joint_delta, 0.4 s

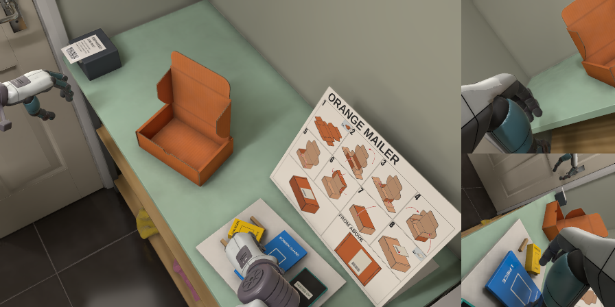R joints 27 63 -35 93 100 -40 -98, 654 -423 876, 57 -5 -82, 10 99 2, 52, tips 21 9 153, 21 108 155, 8 54 92. L joints 7 35 -17 122 -1 -60 41, 597 259 898, 34 3 -94, -94 -7 -34, 45, tips 21 -25 153, 30 -90 154, 6 -91 155. Torso joints 564. Base. Camera 259 -704 1932, 42 40 -81, 69 -73 0

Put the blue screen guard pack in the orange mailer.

R449478518478534573382502t500498500i500501500m500500501 L500500500499499500500499t500501500i500500500m500499500 B500500500
